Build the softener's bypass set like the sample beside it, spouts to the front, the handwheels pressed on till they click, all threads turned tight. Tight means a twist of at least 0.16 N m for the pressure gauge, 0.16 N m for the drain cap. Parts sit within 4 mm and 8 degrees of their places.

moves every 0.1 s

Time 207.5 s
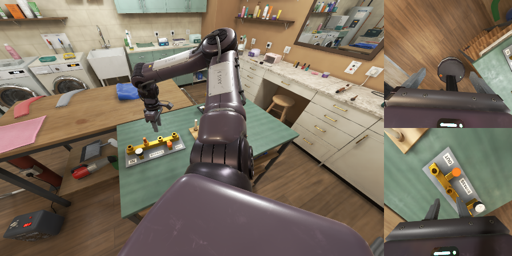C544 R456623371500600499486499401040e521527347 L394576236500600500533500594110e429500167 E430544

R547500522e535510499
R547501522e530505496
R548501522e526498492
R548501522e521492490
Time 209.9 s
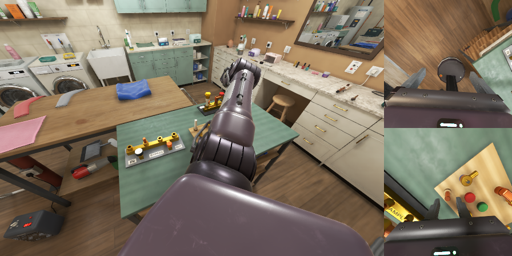C544 R560637424500600500487500401040e540545348 L393576235500600500533500594110e428500167 E430544

hold
R501501498
R501508499
R500514499
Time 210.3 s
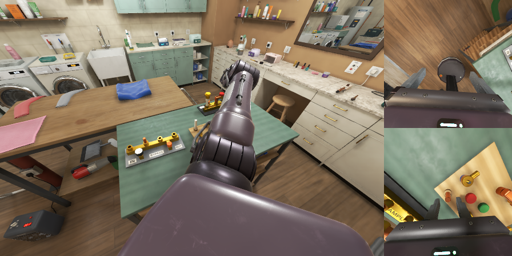C544 R560639425500600500486500401040e540546349 L393576235500600500533500594110e428500167 E430544

R500517499
R501516499
R501515497
R501512497
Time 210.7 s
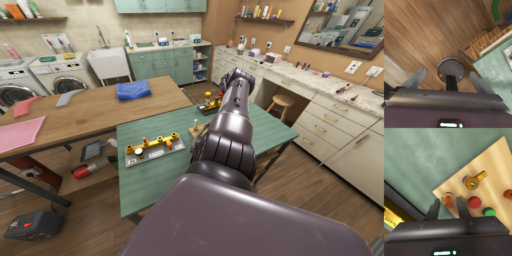C544 R560646425500600500486500401040e539552349 L393576235500600500533500594110e428500167 E430544

R500507497
hold
hold
R501498497500500500460
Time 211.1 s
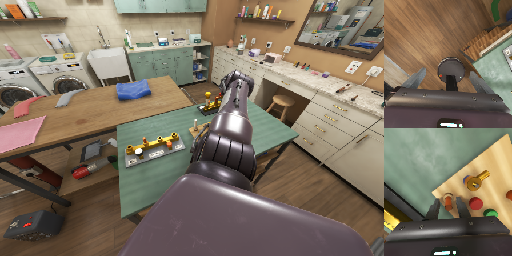C544 R560648425500600500486500401040e539554350 L393576235500600500533500594110e428500167 E430544

hold
hold
hold
hold
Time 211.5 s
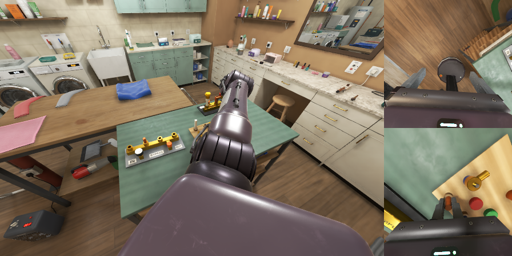C544 R560648425500600500486500401015e539554350 L393576235500600500533500594110e428500167 E430544

hold
R501499497
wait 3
R501489497
R500477497
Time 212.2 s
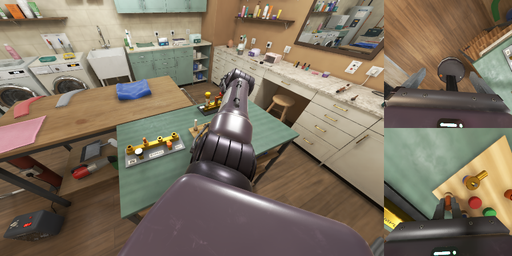C544 R560645425500600500486500401015e539553349 L393576235500600500533500594110e428500167 E430544

R498464495
R494457492
R483456487
R471462482
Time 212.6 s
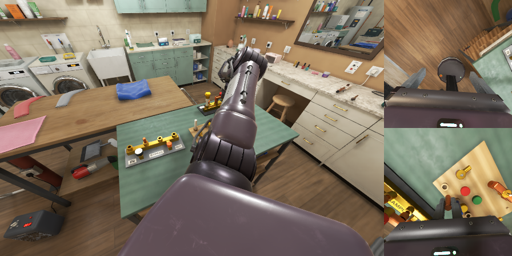C544 R554628422500600500486500401015e541537346 L393576235500600500533500594110e428500167 E430544

R462473478e503463485
R456484475
R453493473
R453498473
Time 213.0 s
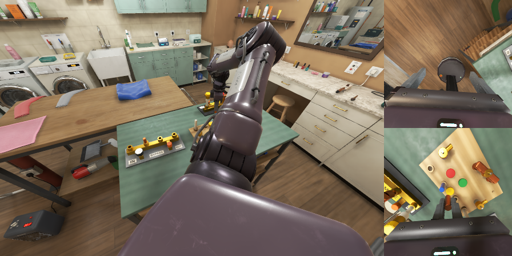C544 R537622413501600500486500401015e544524339 L393577235500600500533500594110e428500167 E430544

R453500473
R453500473
R452501473
R453501474
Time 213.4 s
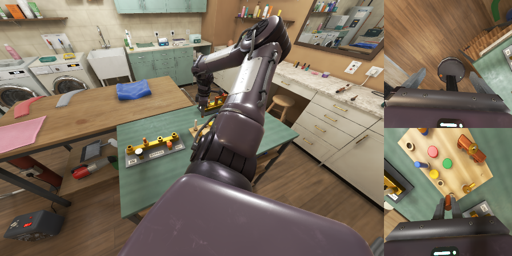C544 R513623400501600500486500401015e545521337 L393576235500600500533500594110e428500167 E430544

R453501474
R453501473
R453501473
R453501474e486509511
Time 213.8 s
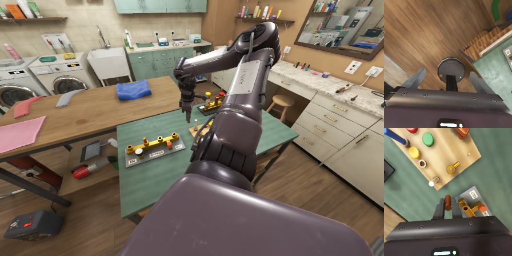C544 R492624389500600500486500401015e543524340 L393576235500600500533500594110e428500167 E430544

R453501474
R453501473
R453501473
R454503474e474516514
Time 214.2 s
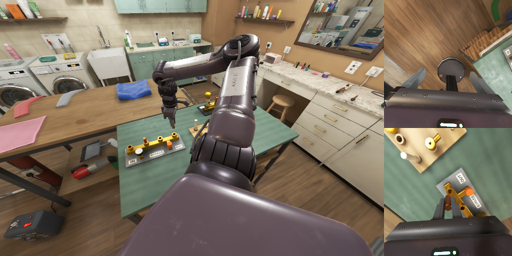C544 R471625377501600500486500401015e536530346 L393576235500600500533500594110e429500167 E430544

R456506476e467508511
R459509477e464500507
R469514481e469496503
R481517487e477499502
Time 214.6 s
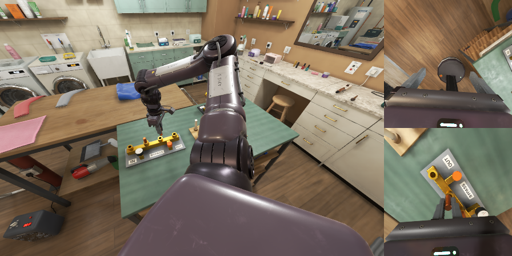C544 R456629369501600500486500401015e522531349 L394576235500600500533500594110e429500167 E430544

R492510494
R499502498
hold
hold
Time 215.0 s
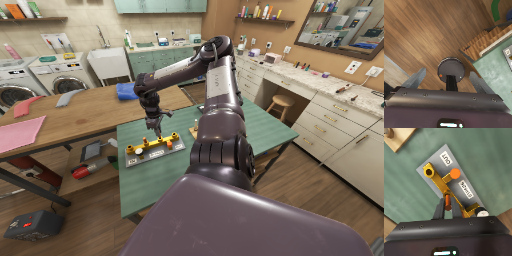C544 R454632368500600500486500401015e520531349 L394576235500600500533500594110e429500167 E430544

R500504500
R500509501
R501509500
R501506499
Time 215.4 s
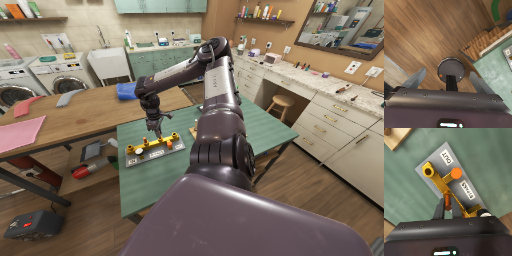C544 R454636369500600500487500401015e518532350 L394576235500600500533500594110e429500167 E430544

R502503499
hold
R501499499
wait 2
R501503499
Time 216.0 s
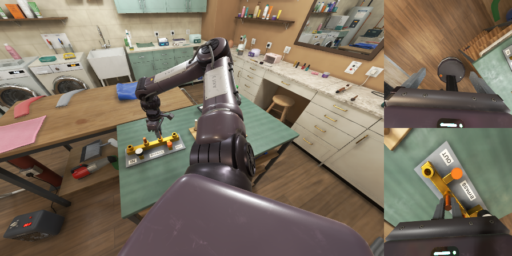C544 R454637369500600500486500401015e518533350 L394576235500600500533500594110e429500167 E430544

R501507499
R501508499
R501507498500500500521
R501504498
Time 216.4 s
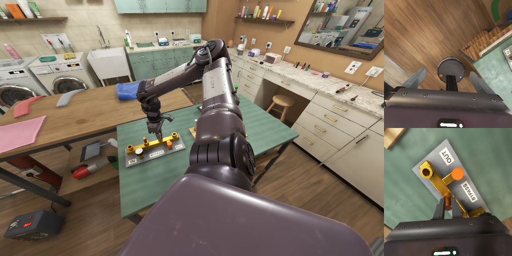C544 R454641369500600500486500401015e517534350 L394576235500600500533500594110e429500167 E430544

hold
hold
hold
hold
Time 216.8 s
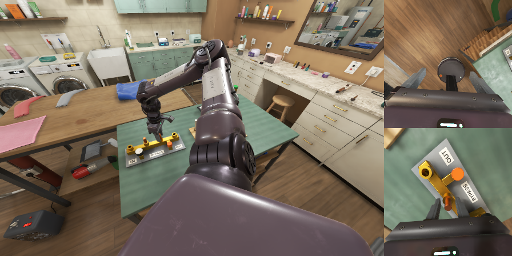C544 R454641369500600500486500401036e516534350 L394576235500600500533500594110e429500167 E430544

hold
hold
R501488499
R501477499
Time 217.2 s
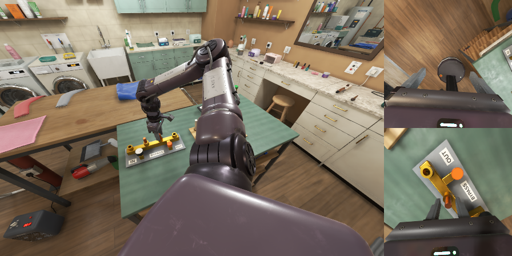C544 R454639369500600499486500401036e517533350 L394576235500600500533500594110e429500167 E430544

R503469499
R508466502501500500504
R522471510
R538479518e528494493
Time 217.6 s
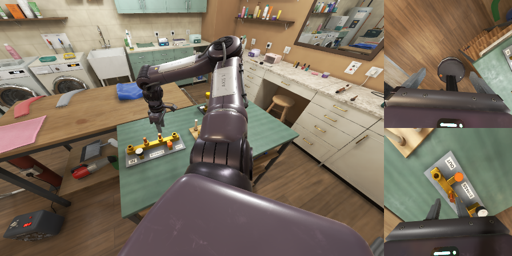C544 R458626371500600501486501401036e526531349 L394576235500600500533500594110e429500167 E430544

R547488523e528491491
R549494524e526491490
R549498523
R550499524
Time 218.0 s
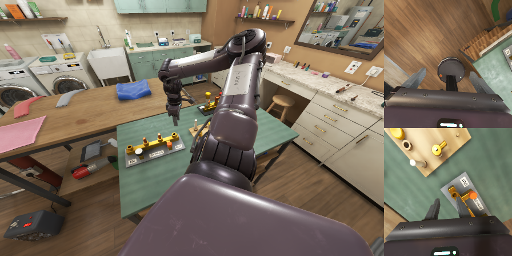C544 R481623383500600500487500401040e538527344 L393576235500600500533500594110e428500167 E430544

R549500524
R549500524
R549500524
R549500524
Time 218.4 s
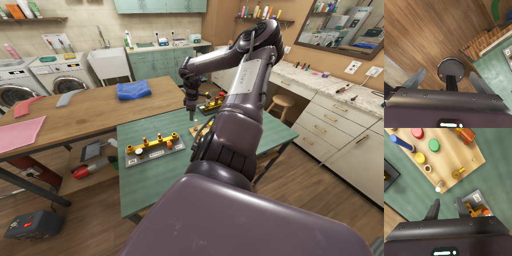C544 R500623393500600500486500401040e544523339 L393576235500600500533500594110e429500167 E430544

R549500524500500500500
R548500524
R548501524
R548502523
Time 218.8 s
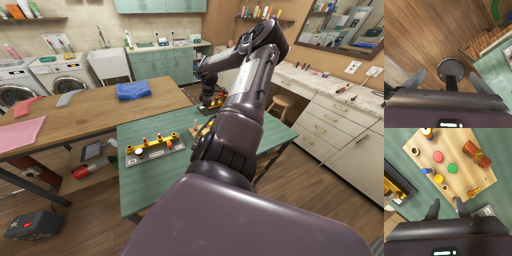C544 R524624406500600500487500401040e545523338 L393576235500600500533500594110e428500167 E430544

R547504523
R544506522
R534510516
R522512509
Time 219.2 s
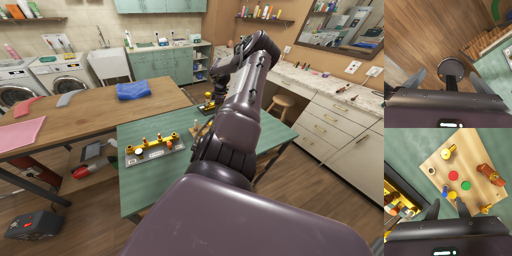C544 R540627414500600500486499401040e543528342 L393576235500600500533500594110e428500167 E430544

R510508503
R503501500
hold
hold
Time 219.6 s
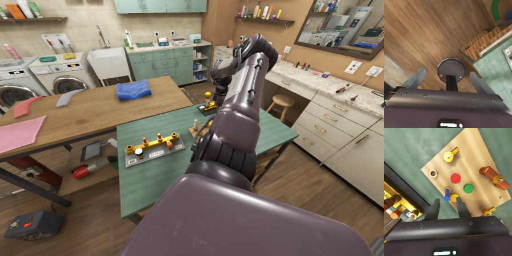C544 R542629416500600500486500401040e543530343 L393576235500600500533500594110e428500167 E430544

hold
hold
R500500498
hold
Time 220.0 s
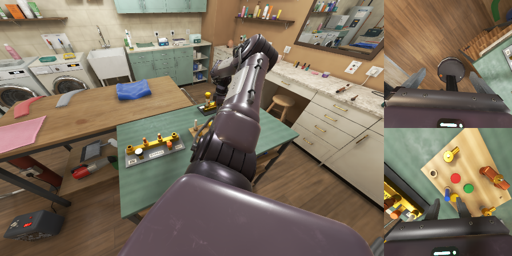C544 R542630416500600500486500401040e543530342 L393576235500600500533500594110e428500167 E430544

R500499498
R500499499
hold
hold
R501507499
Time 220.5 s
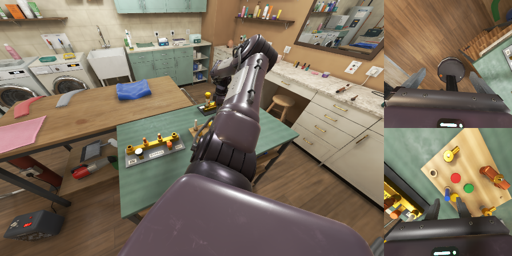C544 R542630416500600500486500401040e543530343 L393576235500600500533500594110e428500167 E430544

R501515500
R501518500
R501518500
R501516499
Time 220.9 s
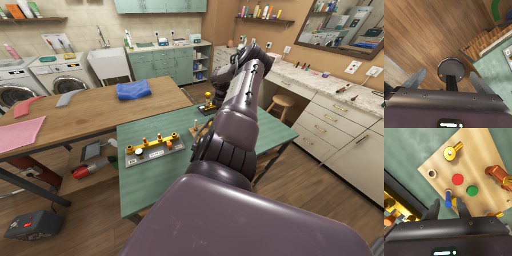C544 R542639417500600500486500401040e543535345 L393576235500600500533500594110e428500167 E430544

R500513498
R500506498
R501501498
hold
R501499498500500500460
hold
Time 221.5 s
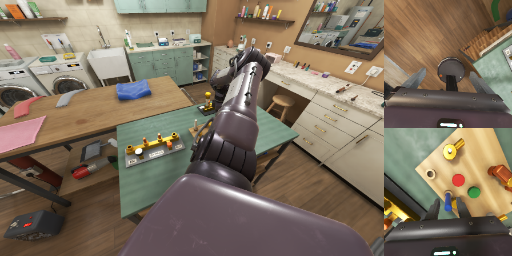C544 R542641417500600500486500401040e543537345 L393576235500600500533500594110e428500167 E430544

hold
hold
hold
hold
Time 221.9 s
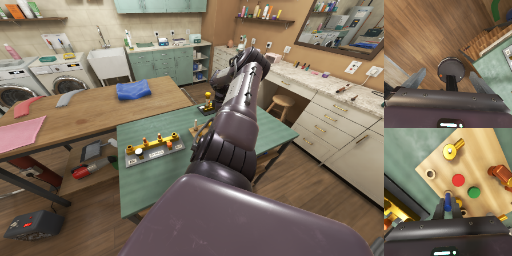C544 R542642416500600500486500401015e543537345 L393576235500600500533500594110e428500167 E430544

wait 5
R501498498
hold
hold
hold
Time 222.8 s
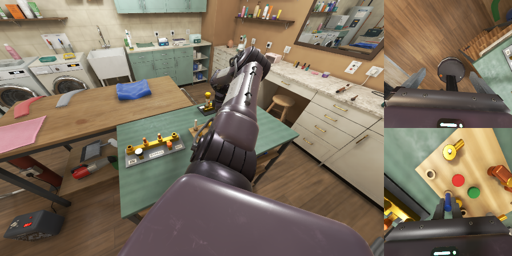C544 R542641416500600500486500401015e543537345 L393576235500600500533500594110e428500167 E430544

R500489498
R500478498
R497467496
R491460493
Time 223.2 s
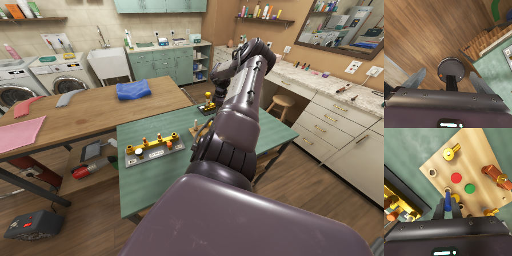C544 R541631416500600500486500401015e543532343 L393576235500600500533500594110e428500167 E430544

R480461488
R468467482e496475489
R459477478
R455486475
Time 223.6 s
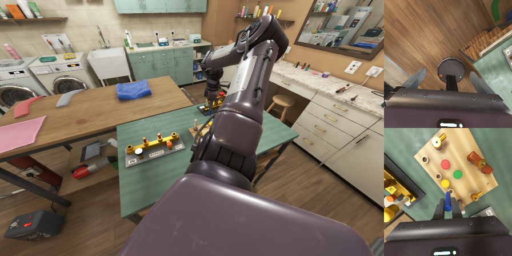C544 R526618408500600500486500401015e543521338 L393576235500600500533500594110e428500167 E430544

R454492475
R454495475
R454498475
R453498475
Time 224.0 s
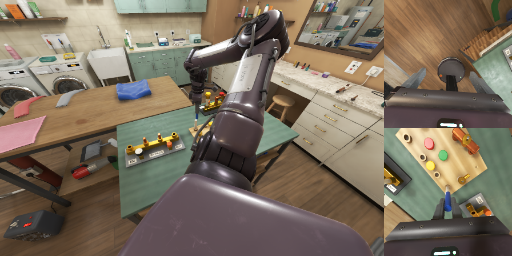C544 R505617397500600500486500401015e543519337 L393576235500600500533500594110e428500167 E430544

R453498474
R453498474
R454497475e484505510
R454497475e481505510
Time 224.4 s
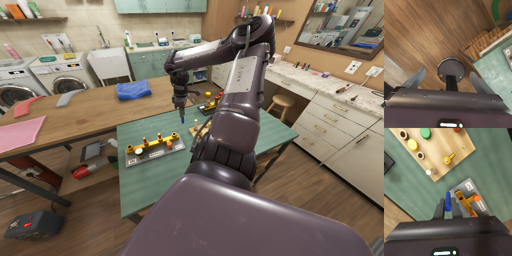C544 R484616387500600500486500401015e539521340 L393576235500600500533500594110e429500167 E430544

R453498474e478506511
R453498475
R454497475
R454497475
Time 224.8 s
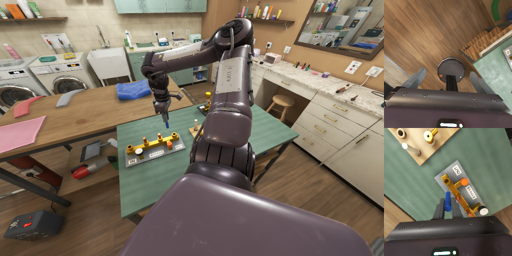C544 R463615376501600500486500401015e528522344 L394576235500600500533500594110e429500167 E430544

R453497475
R453497475
R453497474
R453497475
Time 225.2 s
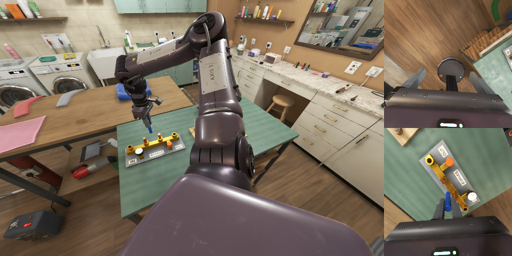C544 R442615365501600500486500401015e512519344 L394576235500600500533500594110e429500167 E430544

R453499475
R454503475
R456510476
R462516479
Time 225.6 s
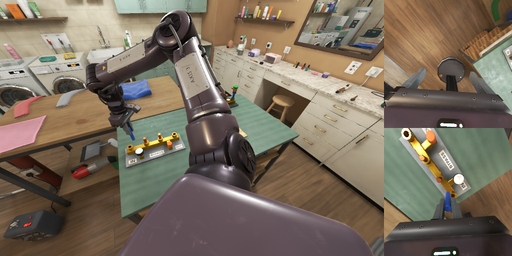C544 R424617356501600500486500401015e493519340 L394576236500600500533500594110e429500167 E430544

R475519486
R488519493
R497511497
R501503499
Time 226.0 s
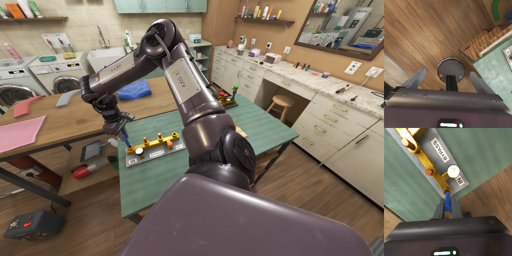C544 R416625352500600500487500401015e485523338 L394576236500600500533500594110e429500167 E430544

R502499499
hold
R501499499
R501505500
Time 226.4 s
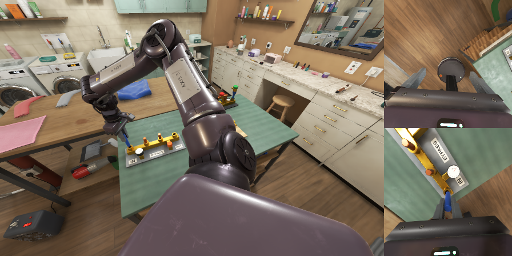C544 R416625352500600500487500401015e485523339 L394576236500600500533500594110e429500167 E430544

R501510501
R501509501
R501506500
R502503499
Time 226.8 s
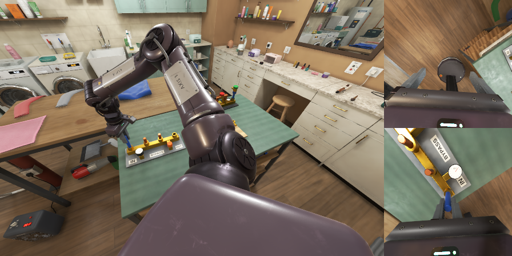C544 R416629353500600500487500401015e484525339 L394576236500600500533500594110e429500167 E430544

hold
hold
hold
R502506498
R502511498
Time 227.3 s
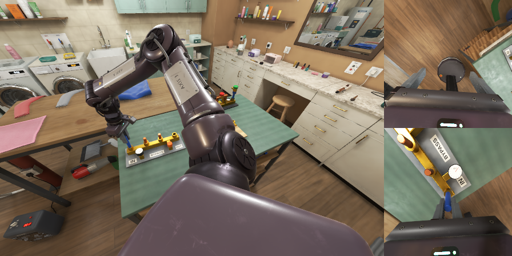C544 R416630353500600500486500401015e484525340 L394576236500600500533500594110e429500168 E430544

R502513499
R502515499
R502516499
R502515499
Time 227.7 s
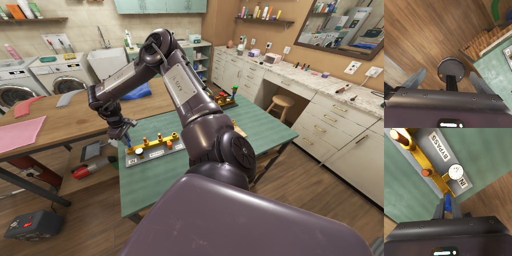C544 R416634353499600500487500401015e482527340 L394576236500600500533500594110e429500168 E430544

R502512499
hold
hold
R502505499
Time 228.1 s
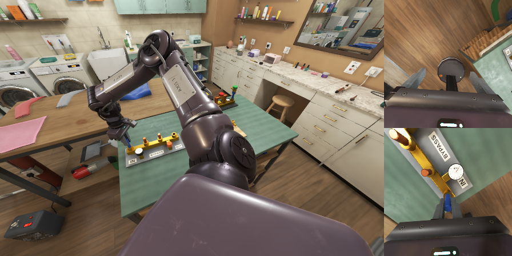C543 R415634354500600500486500401015e481528340 L393576236500600500533500594110e428500169 E430544

R502500499500500499521
R502499499
R502499499500500500500
hold
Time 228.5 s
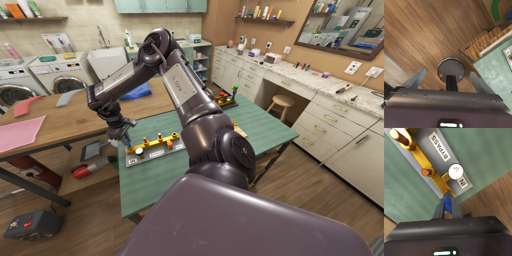C544 R416634353501600500487500401015e483527339 L394576236500600500533500594110e429500167 E430544

hold
hold
hold
hold
hold
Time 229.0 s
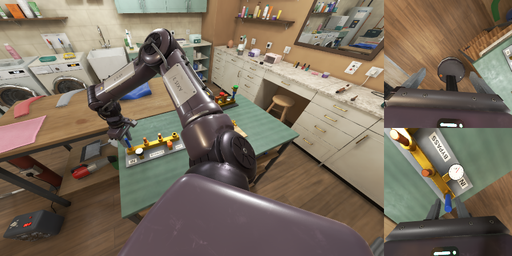C544 R416634353500600500487500401036e483527340 L394576236500600500533500594110e429500167 E430544

hold
R501489499
R501479499
R501472498
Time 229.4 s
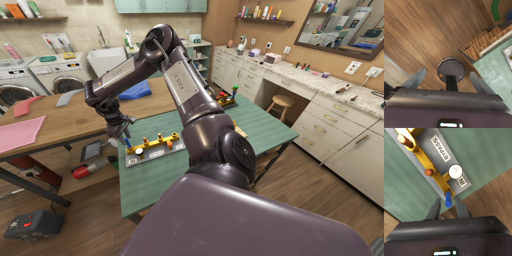C544 R416630353500600500486500401036e484525339 L394576236500600500533500594110e429500167 E430544

R505469499500500500504
R516471506
R530478514
R540488520
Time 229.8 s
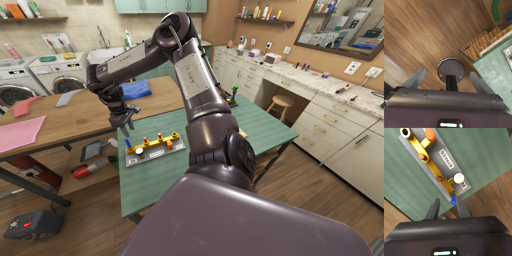C544 R425617357500600500487500401040e493519340 L394576236500600500533500594110e429500168 E430544

R545496522
R546500522
R545502521e533503506
R545503521
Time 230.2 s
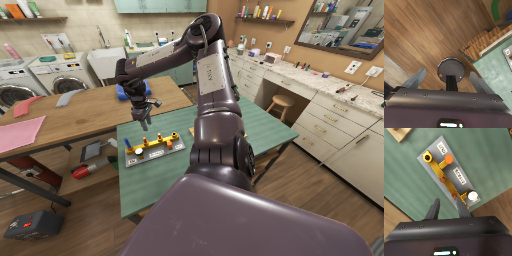C544 R445618368500600500487500401040e510520344 L394576235500600500533500594110e429500167 E430544

R545503521
R546504522
R546504522
R546504521
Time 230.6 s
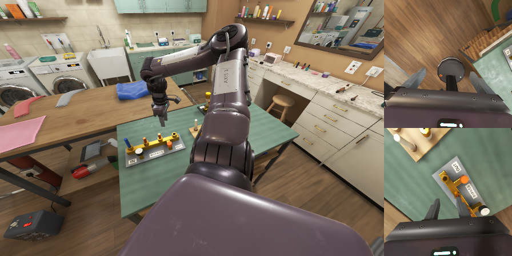C544 R462620377500600500487500401040e527525346 L394576235500600500533500594110e429500167 E430544

R546503521e524502496
R545503521e519496493
R546503521
R546505522
